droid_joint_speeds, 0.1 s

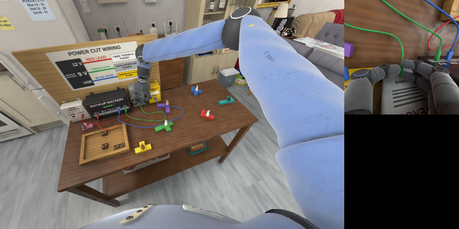R joints 99 1 -114 80 -53 20 60, 787 247 51, -7 26 -96, -38 88 27, 2, tips 0 -14 160, 15 9 161, -15 12 161. Torso joints 663. Base. Head 2 48. Camera 135 0 676, 66 2 -75, 3 -100 0

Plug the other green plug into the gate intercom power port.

[0.00, 0.02, 0.01, 0.04, 0.00, -0.02, 0.02, 0.85, 0.000, -0.060, 0.012, 0.000, 0.045, 0.010, 0.000, 0.047, 0.009, 0.000, 0.000, 0.000, 0.00, 0.00, 0.00]
